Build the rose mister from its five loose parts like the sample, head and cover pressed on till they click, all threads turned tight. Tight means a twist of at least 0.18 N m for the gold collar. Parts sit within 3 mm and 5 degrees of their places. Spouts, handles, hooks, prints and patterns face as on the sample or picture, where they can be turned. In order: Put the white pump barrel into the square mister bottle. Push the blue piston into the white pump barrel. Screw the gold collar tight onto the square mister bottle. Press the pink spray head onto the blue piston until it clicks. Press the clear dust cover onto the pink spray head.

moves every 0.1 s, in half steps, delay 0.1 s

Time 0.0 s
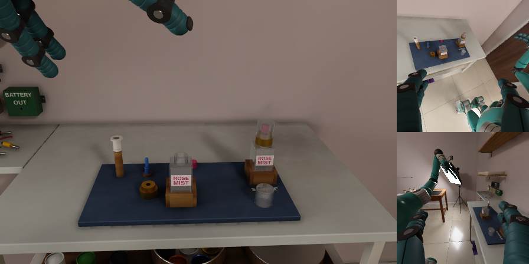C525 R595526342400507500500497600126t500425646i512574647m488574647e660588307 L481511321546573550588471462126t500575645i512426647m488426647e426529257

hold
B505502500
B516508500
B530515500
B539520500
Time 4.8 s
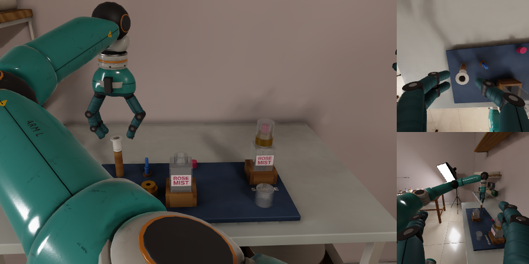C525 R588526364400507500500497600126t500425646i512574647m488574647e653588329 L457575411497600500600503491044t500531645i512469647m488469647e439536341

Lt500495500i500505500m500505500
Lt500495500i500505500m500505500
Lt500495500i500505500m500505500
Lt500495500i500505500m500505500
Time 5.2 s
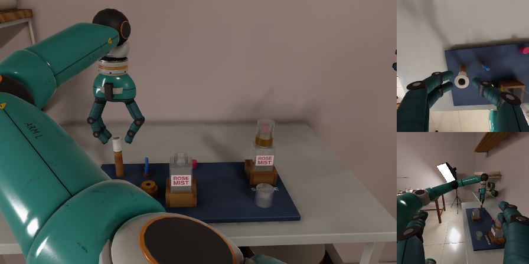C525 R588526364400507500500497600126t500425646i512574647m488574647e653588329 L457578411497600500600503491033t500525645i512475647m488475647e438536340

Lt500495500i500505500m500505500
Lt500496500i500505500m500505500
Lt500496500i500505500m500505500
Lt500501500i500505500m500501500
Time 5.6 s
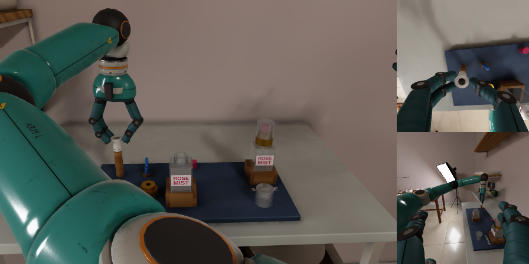C525 R588526364400507500500497600126t500425646i512574647m488574647e653588329 L457578411497600500600503491022t500520645i512481647m488481647e438536340

Lt500498499i500502499m500502499
Lt500496499m500503499
Lt500495499
hold
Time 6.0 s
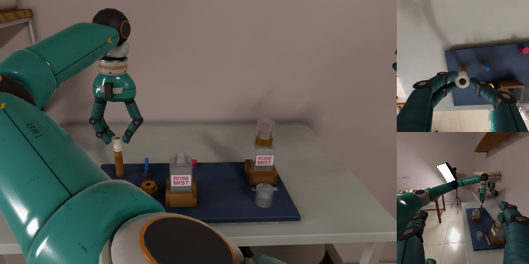C525 R588526364400507500500497600126t500425646i512574647m488574647e653588329 L457578411497600500600503491021t500520645i512483647m488482647e438536340

Li500503499
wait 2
L500486500
L500468500
L500446500
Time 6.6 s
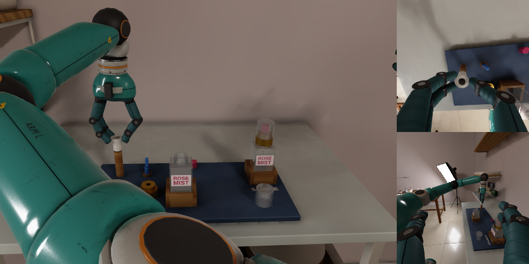C525 R588526364400507500500497600126t500425646i512574647m488574647e653588329 L457577411497600500600503491020t500519646i512482646m488482647e439536340

L500428500
L505414497e523464513
L515412490e521450500
L538436473500508500500e507450487
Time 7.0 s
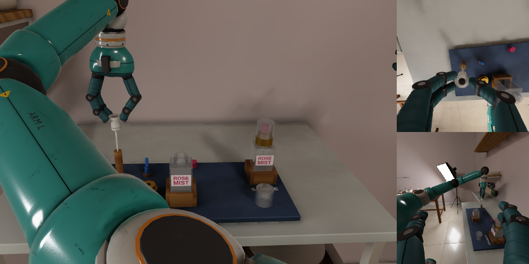C525 R588526364400507500500497600126t500425646i512574647m488574647e653588329 L458562410497600500600503491020t500519646i512482646m488482647e442531342

L562462455499516498500e492464477
L574480444499518498500e487482480
L578488442499518498500
L578490442498518496500
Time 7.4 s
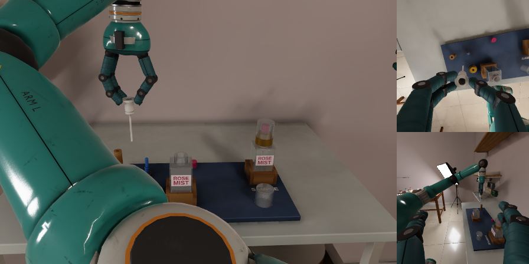C525 R588526364400507500500497600126t500425646i512574647m488574647e653588329 L470551402497600501598503481020t500519646i512482646m488482647e442523339

L577490445498518496500e500482491
L570490448498518496500
L560490456498516496500
L544494467499510498500
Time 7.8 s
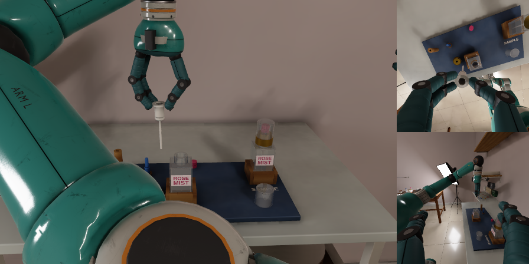C525 R588526364400507500500497600126t500425646i512574647m488574647e653588329 L486549389499600501595501468020t500519646i512482646m488482647e441520337

L530496479499506498500
L515498490
hold
hold
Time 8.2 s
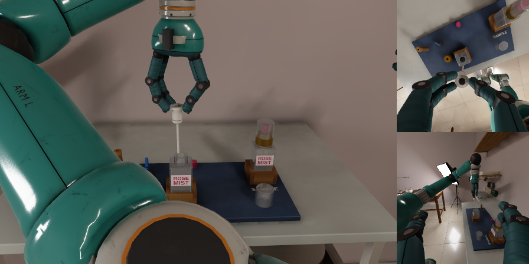C525 R588526364400507500500497600126t500425646i512574647m488574647e653588329 L493548384500600500593500463020t500519646i512482646m488482647e442519338

hold
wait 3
L504506511501500502500
L506514524
L506530524501500502500
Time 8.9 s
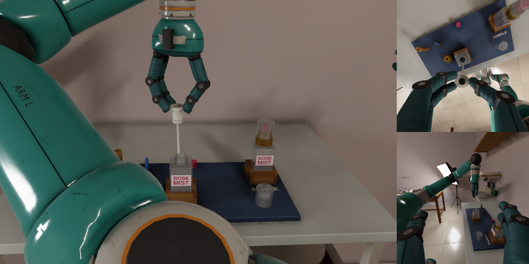C525 R588526364400507500500497600126t500425646i512574647m488574647e653588329 L493548385499600500593501463020t500519646i512482646m488482647e443519338

L505546518501500502500i500502500
L503554510
L502554504
L500548500
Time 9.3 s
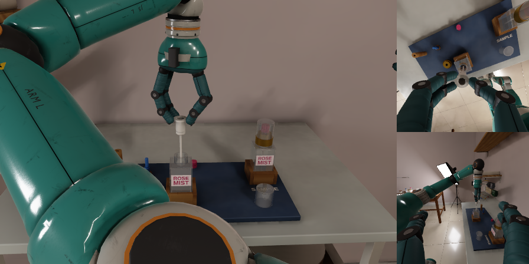C525 R588526364400507500500497600126t500425646i512574647m488574647e653588329 L495557389498600500593502463020t500519646i512482647m488482647e443522340

L499538498
L500530500
L500524500e496502497
L500522500e496502497
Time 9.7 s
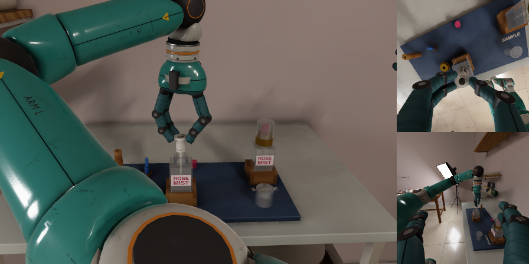C525 R588526364400507500500497600126t500425646i512574647m488574647e653588329 L495566389498600501593502463020t500519646i512482647m488482647e441525340

L500520500e496504497
L500522500e496504497
L500522500
L500520500
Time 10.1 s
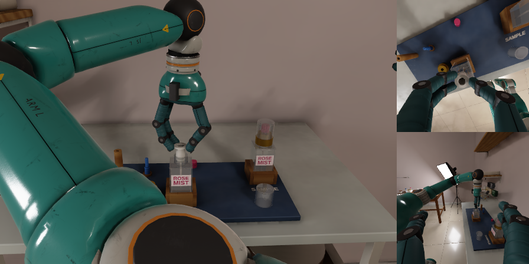C525 R588526364400507500500497600126t500425646i512574647m488574647e653588329 L495571389498600501593502463020t500519646i512482647m488482647e441526339

L500518500
L500512500
hold
hold
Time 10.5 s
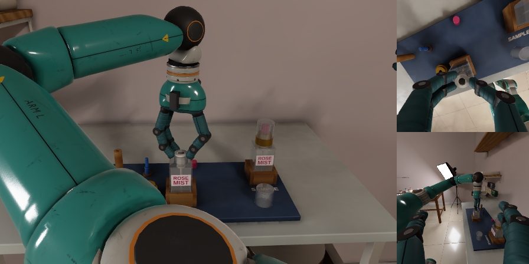C525 R588526364400507500500497600126t500425646i512574647m488574647e653588329 L495575389498600501593502463020t500519646i512482647m488482647e440527339

L498502501501502502500t500497499m500502499
Lt500499500i500501500m500501500
L500502500500500500500t500501500i500499500m500499500
Lt500502500i500497500m500498500
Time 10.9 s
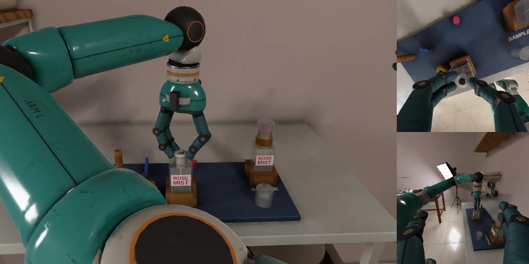C525 R588526364400507500500497600126t500425646i512574647m488574647e653588329 L495575389498600501592502462020t500519646i512482647m488482647e440527339

Lt500504500i500496500m500496500
L500498500t500504500i500495500m500495500
L500486500t500506500i500495500m500494500
L496470502t500504500m500496500
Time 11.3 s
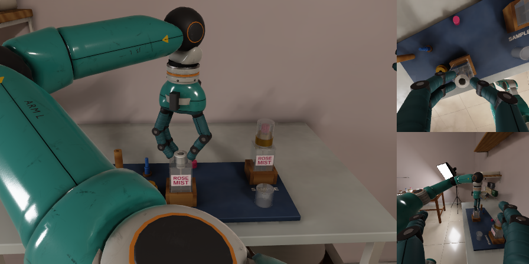C525 R588526364400507500500497600126t500425646i512574647m488574647e653588329 L495575389498600501593502462027t500523646i512479647m488478647e440527339

L485464515500504500500t500502500m500498500
L469468531499510503500t500495500i500506500m500505500
L452496546499514503500
L440526558501516502500t500494500m500506500
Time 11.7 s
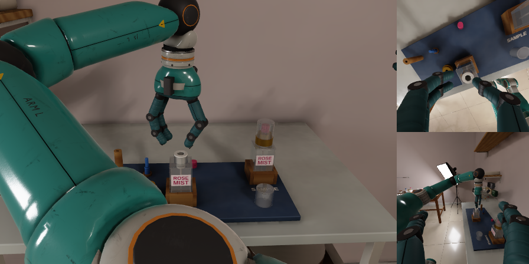C525 R588526364400507500500497600126t500425646i512574647m488574647e653588329 L491568392498600501591503459032t500525646i512476647m488475647e441526339

L433540561501518502500t500497499i500502499m500502499
L434542559501518502500t500496499i500503499m500503499
L450550546504518503500t500499500i500501500m500502500
L469556531504516503500
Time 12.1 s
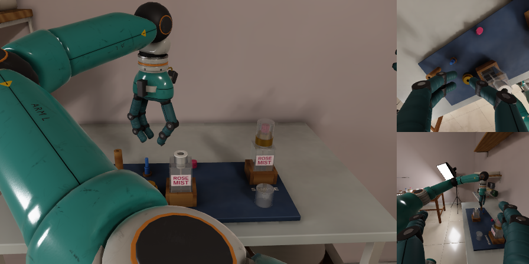C525 R588526364400507500500497600126t500425646i512574647m488574647e653588329 L477575405497600501585503448021t500519645i512482646m488481646e441530341

L484548516501512502500e499510503
L494534506501508502500e496504497
L501516502
hold
